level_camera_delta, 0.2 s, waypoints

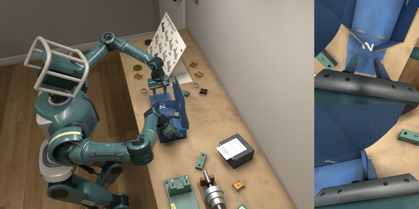R 33 1163 983, 60 80 11, 20 -1 -98, 9. L -60 1150 1249, 4 99 -12, -97 1 -24, 45. Base. Camera 1203, -5 69 72, 100 7 0

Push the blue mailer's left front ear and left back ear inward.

R500510500499500500491 L508521467495504499500 B500500500
